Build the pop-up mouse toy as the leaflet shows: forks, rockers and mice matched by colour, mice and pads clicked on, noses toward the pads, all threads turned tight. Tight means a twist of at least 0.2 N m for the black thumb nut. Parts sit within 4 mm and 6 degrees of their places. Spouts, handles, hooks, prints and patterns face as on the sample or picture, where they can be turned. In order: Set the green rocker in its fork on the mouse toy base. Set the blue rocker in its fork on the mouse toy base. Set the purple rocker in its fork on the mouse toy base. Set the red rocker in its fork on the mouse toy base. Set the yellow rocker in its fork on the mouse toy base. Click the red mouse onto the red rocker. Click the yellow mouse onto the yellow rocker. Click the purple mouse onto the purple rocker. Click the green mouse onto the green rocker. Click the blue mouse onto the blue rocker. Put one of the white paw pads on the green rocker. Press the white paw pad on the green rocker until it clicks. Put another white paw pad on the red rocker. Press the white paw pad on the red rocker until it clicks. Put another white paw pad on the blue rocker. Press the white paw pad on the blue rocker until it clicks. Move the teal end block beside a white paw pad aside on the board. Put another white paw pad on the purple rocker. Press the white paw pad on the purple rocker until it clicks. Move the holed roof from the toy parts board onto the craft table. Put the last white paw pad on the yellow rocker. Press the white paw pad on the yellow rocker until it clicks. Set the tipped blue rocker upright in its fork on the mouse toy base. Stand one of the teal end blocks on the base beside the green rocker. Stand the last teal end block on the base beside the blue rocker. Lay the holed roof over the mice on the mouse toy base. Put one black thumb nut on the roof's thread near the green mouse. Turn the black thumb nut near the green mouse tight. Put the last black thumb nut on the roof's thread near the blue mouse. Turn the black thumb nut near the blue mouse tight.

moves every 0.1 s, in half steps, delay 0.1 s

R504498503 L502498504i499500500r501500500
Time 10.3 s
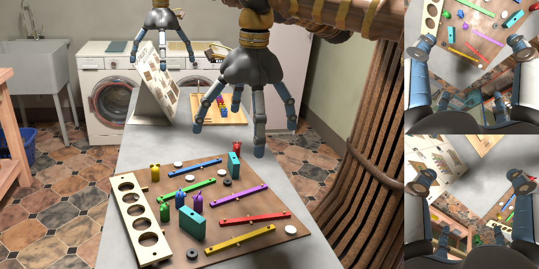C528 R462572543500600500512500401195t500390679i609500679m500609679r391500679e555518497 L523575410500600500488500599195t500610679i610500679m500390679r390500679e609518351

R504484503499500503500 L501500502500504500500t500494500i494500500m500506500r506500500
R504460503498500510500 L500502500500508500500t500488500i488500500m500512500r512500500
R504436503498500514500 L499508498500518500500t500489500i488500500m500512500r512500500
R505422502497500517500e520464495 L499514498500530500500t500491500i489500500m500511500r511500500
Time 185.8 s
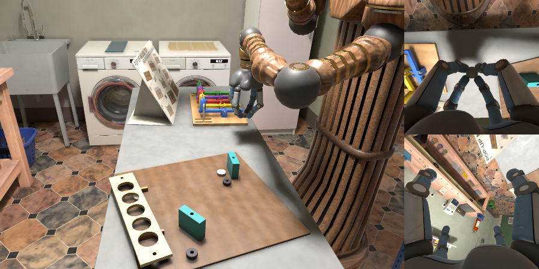C528 R447497567445582483525497403195t500390679i609500679m500609679r391500679e563492533 L541620535501600499577499436025t500524677i522500677m500479677r478500676e554557433

L509498626t500496498r507499497
L508498620e447498613
L507498605
L507498590
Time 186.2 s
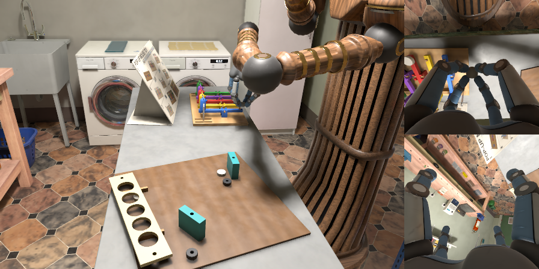C528 R447497567445582483525497403195t500390679i609500679m500609679r391500679e563492533 L543620563501600499577499436025t500524677i522500677m500479677r478500677e539558460

L506502568i492499497
L504506551
L504520531
L503528516
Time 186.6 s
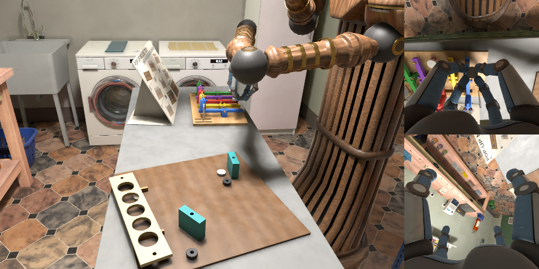C528 R447497567445582483525497403195t500390679i609500679m500609679r391500679e563492532 L544621579501600499577499436025t500524677i522499677m500479677r478500677e534558477

L501520506501502502500
hold
Li492500496
hold
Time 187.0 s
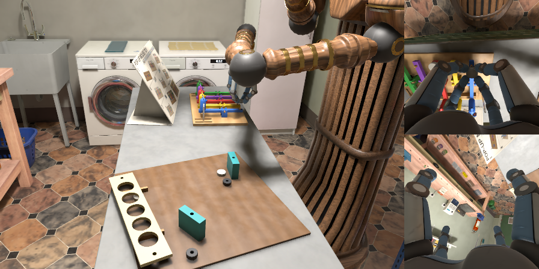C528 R447497567445582483525497403195t500390679i609500679m500609679r391500679e563492532 L544625581500600499576500435025t500524677i522499677m500479677r478499677e534561479

hold
Lr508499496
L502500499
hold
hold
L502498499
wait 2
L503512501504500505500e503502488
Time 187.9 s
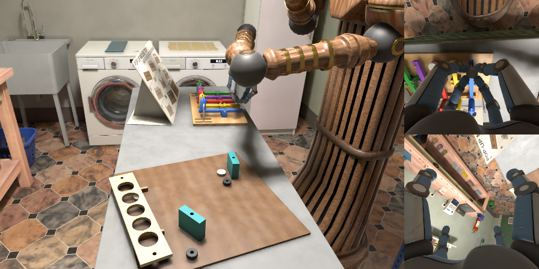C528 R447497567445582483525497403195t500390679i609500679m500609679r391500679e563492533 L544625581500600500576500435025t500524677i522499677m500479677r478499677e534561479

L503522501509500509500
L502528499506500508500
L503528501504500505500
L503524501
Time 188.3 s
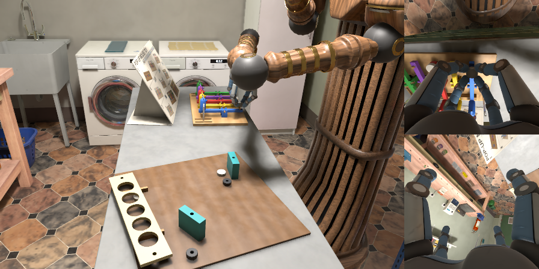C528 R447497567445582483525497403195t500390679i609500679m500609679r391500679e563492533 L544630581495600504576506435025t500524677i522499677m500479677r478499677e535563476

L501518502
hold
hold
hold
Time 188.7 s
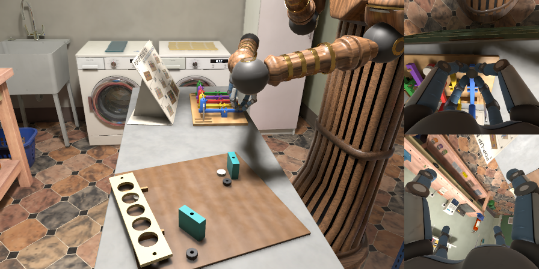C528 R447497567445582483525497403195t500390679i609500679m500609679r391500679e563492533 L544634581495600505576507435025t500524677i522499677m500479677r478499677e535566475

L504500498t500494497i488499494m501510495r511500495
Lt500492496i487500492m500512493r513500493
Lt500498499i495500498m500504498r504500498
Lt500501500i501500500m500499500r499500500
Lt500502500i502500500m500498500r498500500
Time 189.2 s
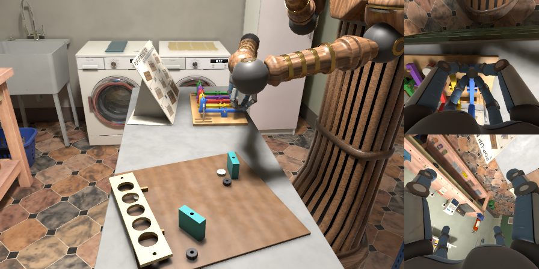C528 R447497567445582483525497403195t500390679i609500679m500609679r391500679e563492533 L544634581495600505576507435024t500523677i522499677m500479676r478499677e535566475

Lt500502500i502500500m500498500r498500500
Lt500503500i503500500m500497500r498500500
Lm500498500r498500500
Li503500500m500497500
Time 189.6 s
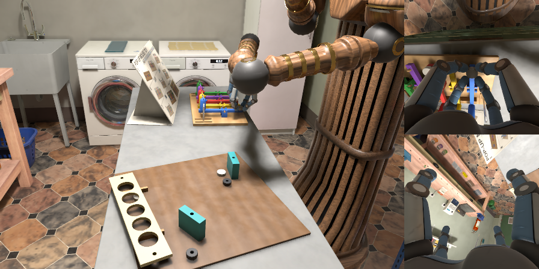C528 R447497567445582483525497403195t500390679i609500679m500609679r391500679e563492533 L544634581495600505576507435030t500526677i524499677m500476677r475499677e535566475

L503498501t500502501i503500501m500497501r497500501
L503490501t500502501i503501502m500496502r497501502
L503482501t500500501i501501502m500498502r499501502
L503482501t500496501i497501501m500502501r502501501
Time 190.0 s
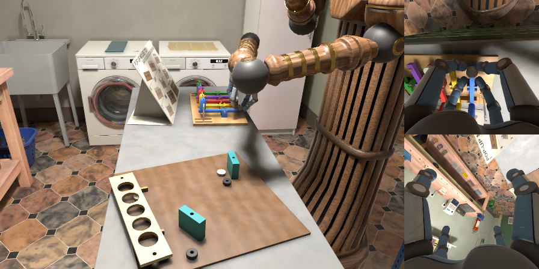C528 R447497567445582483525497403195t500390679i609500679m500609679r391500679e563492533 L544632581495600505576507435037t500529678i528500678m500472678r472500678e535565475

L503486501i495500500r504500500
L504490500t500495500i494500500m500504500r505500500
L504492500t500495500i495500500m500504500r505500500
L504494498t500495500i495500500m500504500r505500500
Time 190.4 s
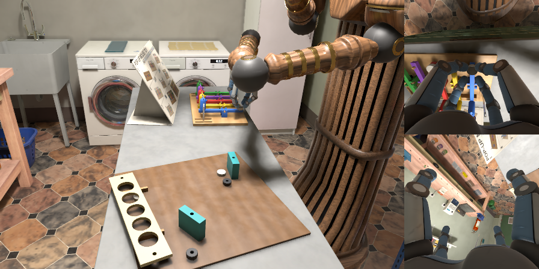C528 R447497567445582483525497403195t500390679i609500679m500609679r391500679e563492533 L544630581495600505576507435029t500524679i524500679m500475679r476500679e535564475

Lt500495500i494500500m500505500r505500500
L504500500t500495500i494500500m500505500r505500500
L504502500t500495500i494500500m500505500r505500500
L504502500t500495500i494500499m500505500r505500500
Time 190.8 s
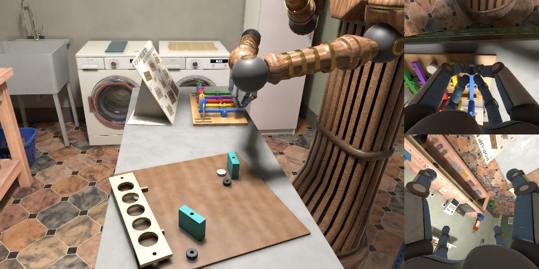C528 R447497567445582483525497403195t500390679i609500679m500609679r391500679e563492533 L545629581495600505576507435019t500518679i518500679m500479679r480500679e535564475

L503504501t500495500i495500499m500505500r506500500
L503506501m500505500
L503510501t500498499m500502499r502500499
L507514501t500495497i493500496m500507496r507500496e502502499
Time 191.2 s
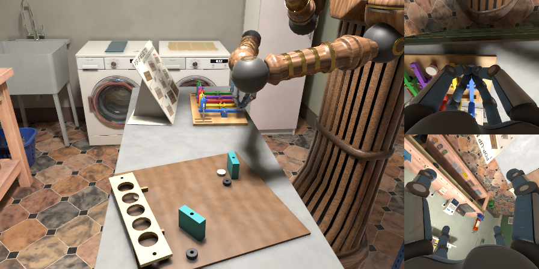C528 R447497567445582483525497403195t500390679i609500679m500609679r391500679e563492533 L545631581495600505576507435008t500513679i513500679m500485679r487500679e535565475

L513516500t500499500i499500500m500503500r501500500
L513516500m500502501
L512520501
L505518502
